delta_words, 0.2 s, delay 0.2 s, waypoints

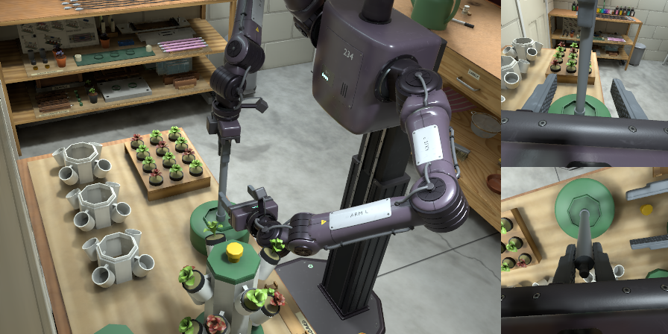R -3 829 1098, 0 100 0, 28 0 -96, 20. L 36 893 1021, -42 17 89, 91 0 42, 70. Base. Camera 1138, 5 62 78, 100 -8 0

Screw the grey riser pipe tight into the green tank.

R up 1 cw 28 close 20 L up 1 near 1 tipaway 0 B500501500
